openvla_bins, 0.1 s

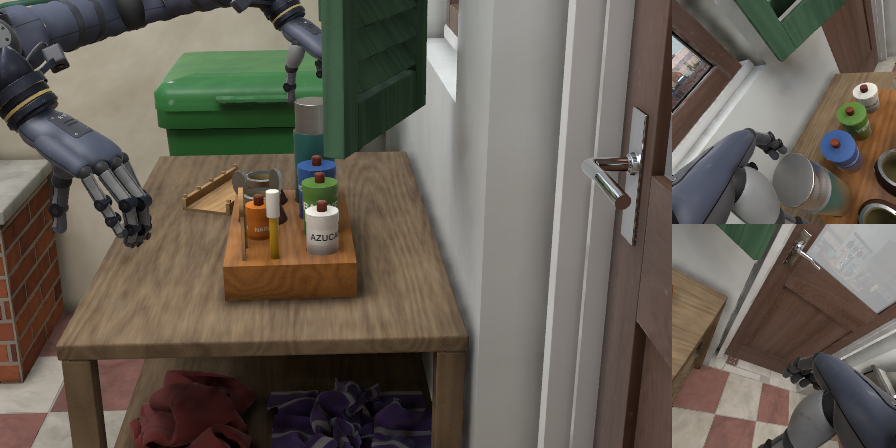R -263 3 1041, 2 94 35, 96 8 -27, 87, tips 16 -4 124, 21 97 125, 4 98 125, -12 98 121, -28 98 106. L -34 -213 1597, 2 93 36, -88 -16 45, 82, tips 15 2 124, 23 -95 125, 6 -95 125, -10 -42 63, -21 -39 56. Base. Camera 1321, -1 -94 -35

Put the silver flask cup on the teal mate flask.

128 128 128 128 128 128 230 128 128 128 128 128 128 128 128 128 128 128 128 128 128 128 132 115 137 128 128 128 219 128 128 128 128 128 128 128 128 128 128 128 128 128 128 128 128 128 128
